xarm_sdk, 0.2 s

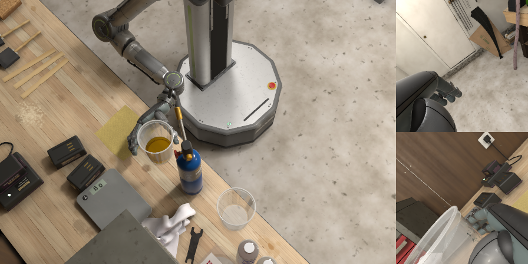R 290 -650 74, 86 -50 -12, -50 -87 0, 114, tips 18 -16 144, 25 129 145, 5 131 145, -15 130 142, -34 128 119. L 445 407 526, 0 0 -100, -100 0 0, 114, tips 18 13 147, 25 -124 148, 5 -124 149, -15 -125 145, -33 -123 122. Camera 873 -933 1549, -32 26 -91, 69 73 -3
right.set_servo_cartesian([289.6, -650.1, 73.6, 178.6, -83.0, -28.5])
right.set_gripper_position(850)
right.move_thumb(18.1, -16.0, 143.8)
right.move_index(24.8, 128.5, 145.0)
right.move_middle(4.7, 130.9, 144.6)
right.move_ring(-14.8, 130.4, 141.8)
right.move_little(-33.8, 127.9, 119.3)
left.set_servo_cartesian([445.4, 406.9, 525.8, 180.0, 0.0, -90.2])
left.set_gripper_position(850)
left.move_thumb(17.9, 12.6, 147.0)
left.move_index(25.1, -124.1, 148.4)
left.move_middle(4.8, -124.5, 149.1)
left.move_ring(-14.9, -125.3, 144.6)
left.move_little(-33.4, -122.9, 122.4)

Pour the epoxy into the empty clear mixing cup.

right.set_servo_cartesian([290.8, -651.2, 74.3, 178.8, -83.0, -28.8])
right.move_thumb(18.0, -11.9, 145.2)
right.move_index(24.8, 126.5, 146.4)
right.move_middle(4.7, 129.6, 145.7)
right.move_ring(-14.9, 131.2, 141.6)
left.set_servo_cartesian([445.2, 406.9, 525.9, 180.0, 0.0, -90.2])
